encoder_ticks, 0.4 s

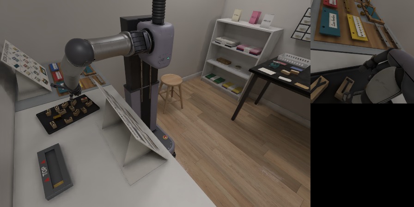R joints 116 64 -69 112 17 -10 127, -164 -469 858, -26 -32 -91, -78 63 0, 28, tips 13 11 105, 13 68 106, 5 36 62, -8 34 55. Torso joints 819. Base. Camera 705 -529 1416, -60 49 -63, 61 79 4
3372,2776,1265,3322,2238,1939,3491,28,13,11,105,13,68,106,5,36,62,-8,34,55,819,0,0,2048

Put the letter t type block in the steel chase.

3252,2828,1387,3242,2217,1929,3535,27,13,13,105,13,65,106,5,36,62,-8,34,55,819,0,0,2048
